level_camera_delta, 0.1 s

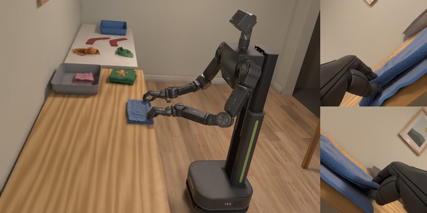R -13 944 1906, -67 74 -8, -74 -67 -9, 1, tips 12 34 103, 16 49 105, 3 48 104, -10 43 102, -23 45 91. L 18 940 1674, -67 74 -8, 74 67 9, 0, tips 13 -31 105, 18 -43 106, 2 -42 107, -11 -38 102, -24 -40 92. Base. Camera 964, 4 46 89, 100 -10 0

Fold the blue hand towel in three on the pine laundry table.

R494492499500500501499t505525486i501483493m501494497r500500500 L493493498500500501500t505466482i497520490m503511493r500500500l500499500 B500500500
